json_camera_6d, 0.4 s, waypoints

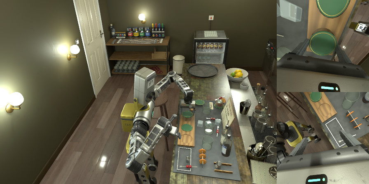R 219 281 1440, 34 48 81, 84 24 -49, 110. L 417 182 1846, 8 84 54, -97 -5 23, 89. Base. Camera 1249, -8 -84 -54
{"right": {"position": [0.219, 0.281, 1.440], "rotation": [0.428, -0.843, 0.325, 0.838, 0.235, -0.493], "gripper": 0.110}, "left": {"position": [0.417, 0.182, 1.846], "rotation": [-0.222, 0.542, -0.810, -0.972, -0.054, 0.230], "gripper": 0.089}, "base": [0.000, 0.000, 0.000]}

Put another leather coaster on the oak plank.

{"right": {"position": [0.219, 0.281, 1.440], "rotation": [0.427, -0.843, 0.327, 0.837, 0.232, -0.495], "gripper": 0.110}, "left": {"position": [0.418, 0.199, 1.854], "rotation": [-0.214, 0.543, -0.812, -0.973, -0.050, 0.224], "gripper": 0.084}, "base": [0.000, 0.000, 0.000]}
